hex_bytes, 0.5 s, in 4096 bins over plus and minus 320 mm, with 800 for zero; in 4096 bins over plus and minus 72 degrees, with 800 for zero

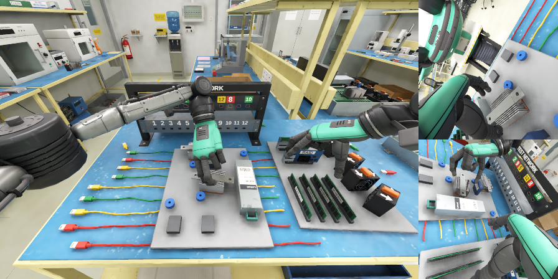R 267 300 285, 0 100 -1, -77 1 64, 96, tips 15 -12 123, 23 106 124, 6 106 126, -10 40 66, -22 39 59. L 9 344 301, 34 94 -5, 15 0 99, 69, tips 15 -5 124, 24 -88 126, 6 -89 125, -10 -40 66, -22 -39 60. Base. Camera 431, 0 62 79, 100 0 0

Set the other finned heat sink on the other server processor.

80080080080080080000080080080080080080080080080080080080080080080083A803886800800800483800800800800800800800800800800800800800800800800800800
